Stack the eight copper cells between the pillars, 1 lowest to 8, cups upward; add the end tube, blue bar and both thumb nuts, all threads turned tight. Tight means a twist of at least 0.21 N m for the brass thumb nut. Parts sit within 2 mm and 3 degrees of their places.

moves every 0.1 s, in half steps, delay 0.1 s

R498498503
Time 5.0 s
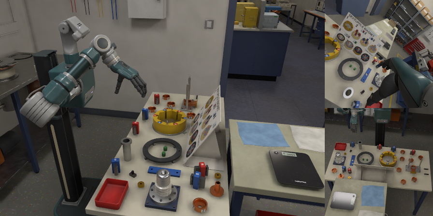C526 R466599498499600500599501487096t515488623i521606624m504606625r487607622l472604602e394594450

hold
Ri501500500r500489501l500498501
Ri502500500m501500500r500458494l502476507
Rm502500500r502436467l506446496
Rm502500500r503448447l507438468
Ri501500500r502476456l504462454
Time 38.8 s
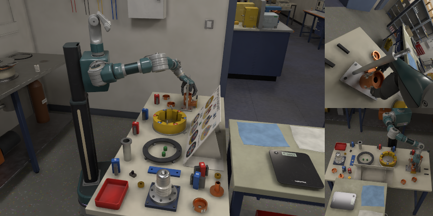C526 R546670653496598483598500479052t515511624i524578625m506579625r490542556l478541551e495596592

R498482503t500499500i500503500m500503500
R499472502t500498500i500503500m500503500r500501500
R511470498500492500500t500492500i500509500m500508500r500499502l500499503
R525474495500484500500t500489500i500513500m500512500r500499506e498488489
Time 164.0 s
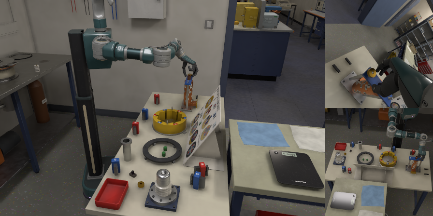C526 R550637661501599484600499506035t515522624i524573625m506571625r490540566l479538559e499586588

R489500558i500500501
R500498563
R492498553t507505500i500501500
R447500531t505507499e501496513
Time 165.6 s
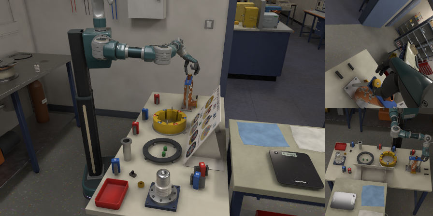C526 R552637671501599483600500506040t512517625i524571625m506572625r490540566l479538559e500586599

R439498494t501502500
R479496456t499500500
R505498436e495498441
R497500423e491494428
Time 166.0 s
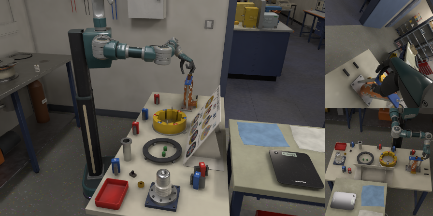C526 R545637673502599484600499507035t516523624i524572625m507574626r490540566l479538559e500587597

R505502440m498493499
R548502477i497492500m499493499
R555500519i498492499m500498500
R516500547i500498500m501500500
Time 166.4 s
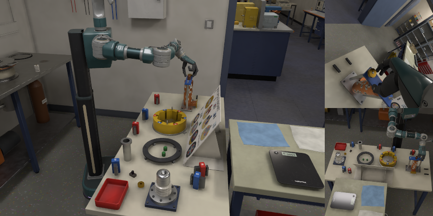C526 R550637661501599483600500506035t515522624i524573625m506571625r490540566l479538559e499587589

R489500558
R499498565i500501500m500501500
R501498552t512503501i500501500
R484500513t512509500e500498500
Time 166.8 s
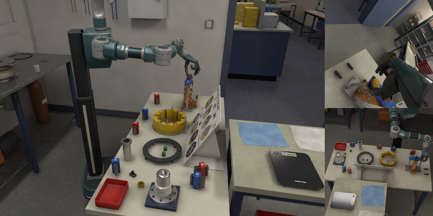C526 R552637670501599483600500506042t507514624i524571625m507571625r490540566l479538559e500587599

R472500478t503504500e500492468
R479496464t499501500e499494466
R491496474t498499500
R496498492
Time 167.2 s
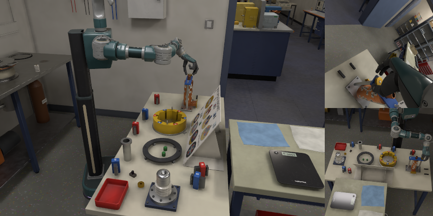C526 R549637670501599483600500506034t517523625i524572625m506572625r490540566l479538559e500586596

hold
hold
hold
hold
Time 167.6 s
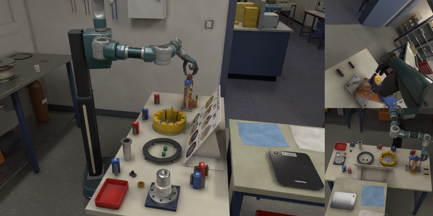C526 R549637669501599483600500506035t516521625i524572625m506572625r490540566l479538559e500586595

hold
hold
Rt500506500i500495500m500495500
R497498501i500490500
R497498501500502500500i500495500m500495500
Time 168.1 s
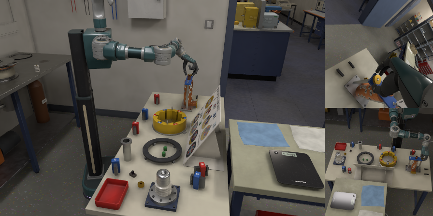C526 R549637668501599483600500506033t516522625i524571625m506571625r490540566l479538559e500586595

R497498501500504500500t499505500i500495500m500499500
R497500501500506500500t500508498i500497499m500496499l500501500
R497500501500508500500t501521493i499490497m500489496r500500497l500501498
R499500502498514499500t504533486i497484494m499483492l501500497
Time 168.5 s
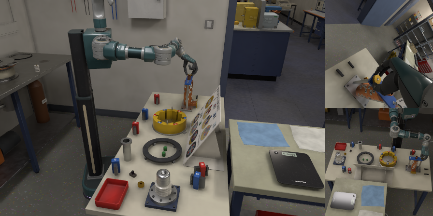C526 R549637668501599483600500503024t515527625i524564626m506568626r490540566l479539559e500586595

R499498502498522499500t504535484i497483493m499481491r500500497l501501497
R500498500500528500500t504535484i497483493m499480491r500500497l501501498
R499498497500532500500t501532486r500500497l501501498
R499498497498534499500i498485495r500500497l500500498
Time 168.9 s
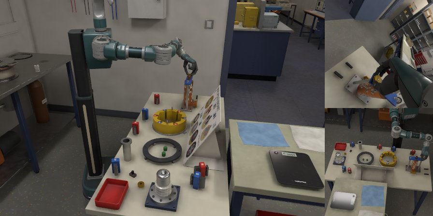C526 R549637669498599483599500489016t518532623i524561624m505567625r490540563l479540556e500587600

R498498499498534499500m500480491r500500497l500500498
R497498498500534500500t500530487i497487496m500480492l500500498
R498498496500534500500t500528488i497490496m500481492r500501497l500501498
R498498496498534499500t500524490i497491496m501482493l500501498
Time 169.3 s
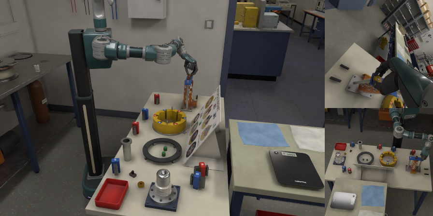C526 R549637669494599485594500465015t517533623i525559624m505567625r490540559l479540553e501588606

R496500495498534499500t500519493i498493497m501485494e498498535
R495502494498534499500t500511496i498495498m501489496r500501499l500501499
R495504494497534501500t502513495i498495498r500502499e497494537
R496504492499534502500t502507498i499498499m500491497e496488531
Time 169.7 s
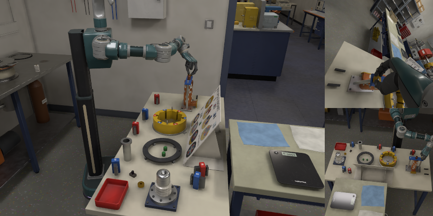C526 R550637669491599486583499444011t514536622i524558624m506567625r490541557l478541551e500588613

R493504493499532502500m499492497r500501500l500500501e495486528
R493504493499526502500m499491497r500500501e496488524
R492506494499518502500t502509497i498497499l501499501e496496517
R492506494499512502500t503510497m499490497e496500512
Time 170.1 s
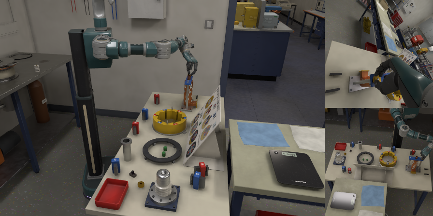C526 R550637669488599489568500427011t514536622i524558624m507567625r490542557l478542552e500584619

R492506494499512502500t503511496i498496499e497502515
R492506494499512502500t503512496m499490496e497502515
R490506493499512502500t503513495i499495498m499489496e499498516
R490506493499512502500t504514495e499500516
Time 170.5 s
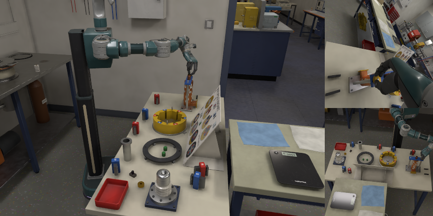C526 R551636669488599490562500422011t513536622i524558624m506566625r490542557l479541552e499583621

R490506493499512502500t504515494i498494498m500488495e496500512
R490506493499512502500t504516494r499501499l500501499e497500515
R491506496499512502500
R491506496501512503500t504515495m499489496
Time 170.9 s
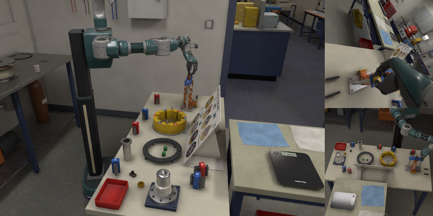C526 R551636669487599491555499417010t513536622i524558623m507566625r490542557l479541552e499582623

R491506496501514503500t504513495i498495499m499490496r500500499
R489506495499522502500t504512496i498496499
R489506495499528502500t504511496i499497499m499491497
R488506496499524504500t504509497i499498499m499492497
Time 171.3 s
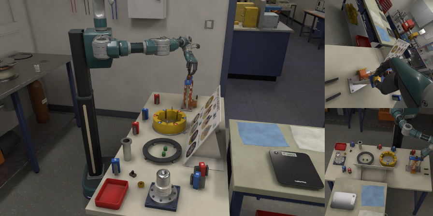C526 R551636668487599492546499411010t512536622i524558624m507565625r490543556l478542551e498582626

R488506496499516504500t504508497
R488506496501512503500t504507498i499499500m499493498
R488506499501512503500t504509497i499498499
R488506499499512502500t504511496i498497499m499492497
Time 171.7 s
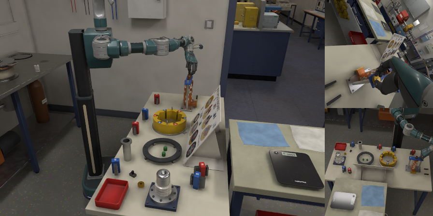C526 R551636668485599494534500406011t513536622i524558624m507565625r490543556l478542551e497583630

R490506500499512502500
Rt504512496i498496499m499491497
Rt504513495i498495498
hold
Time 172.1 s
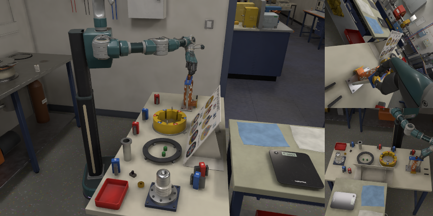C526 R551636668485599495527499404011t512536622i524559624m507565625r490543556l478542551e496583632

hold
R496498499500500500500
hold
hold
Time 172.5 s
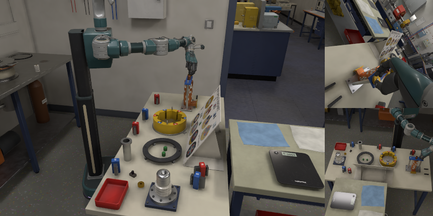C526 R551636668485599495527499404011t512536622i523559624m506565625r490543556l478542551e496583632

hold
R496498499500500500500
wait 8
Rt504508497i499499499m500494497r500500501l501499501
Rt503497500i500506501m500501499r500497503l501499504
Rt503488502i501512502m500506501r500498508l500499505
Rt503486502i501513502m500507501r500499505l500499504
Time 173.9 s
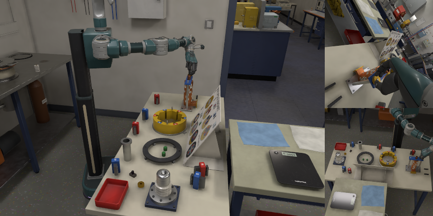C526 R551636668485599495527499404012t513535622i523560624m506565625r490542557l479541552e496583633

Rt501485502r500500503
Rt500494501i500503500r500500502l500500502
Rt500499500l500500502
Rr500500502
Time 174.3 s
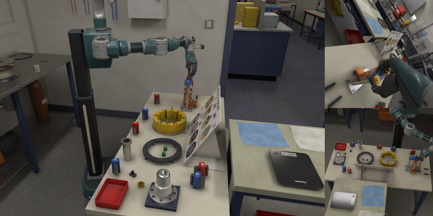C526 R551636668485599495527499404037t515520624i524572626m506572626r490540563l478540557e496583633

Rr500500502
R497500501500498500500l500499501
R493504500502488501500
R489506502501474503500
R489504502501466503500l501500501
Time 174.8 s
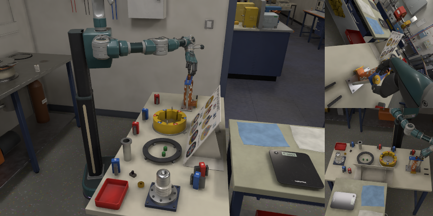C526 R551637668485599495530499405036t515521624i524572625m506572626r490540566l478539559e497584631

R492502502502464501500
R494500501500464500500
R494500501500462500500
R494500501500462500500
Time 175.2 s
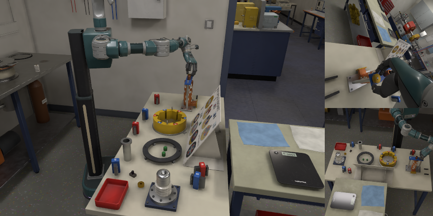C526 R550638668486599491554500416035t515521624i524572625m506572626r490540566l479539560e499583623

R496500502500464500500e507488468
R496500502502464501500
R496498502502464501500
R494498501500464500500
